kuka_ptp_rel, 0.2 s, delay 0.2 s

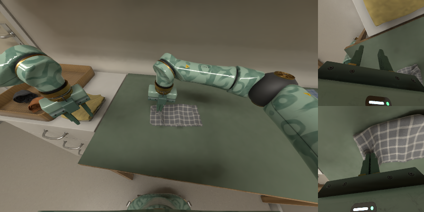R joints 96 16 -87 91 -127 102 45, 508 -1 859, 0 12 -99, -2 -99 -12, 2. L joints 128 66 -115 125 -113 99 -108, 423 293 911, -1 -1 -100, 72 -69 0, 40. Torso joints 225. Base. Head 0 50. Camera 194 0 1253, 64 0 -77, 0 -100 0

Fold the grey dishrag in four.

R: PTP_REL {A1 -0.66, A2 3.62, A3 2.10, A4 2.81, A5 1.35, A6 -1.21, A7 -0.53}
R: GRIP(0.0)
